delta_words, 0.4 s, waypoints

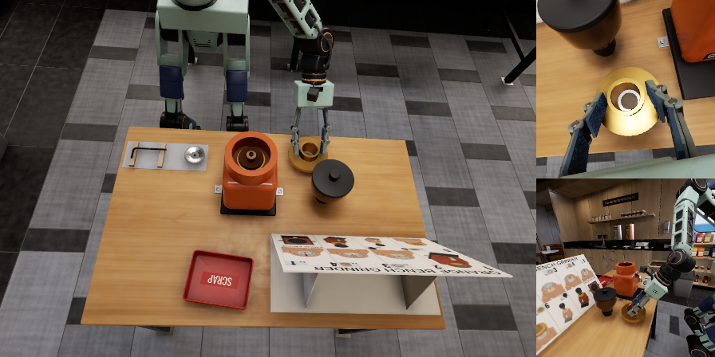R 181 793 518, 6 80 -59, -99 0 -11, 66. Base. Camera 850, 7 89 46, 100 -8 0

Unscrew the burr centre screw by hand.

R left 4 up 54 near 2 tipaway 3 cw 4 tipright 1 B500500500
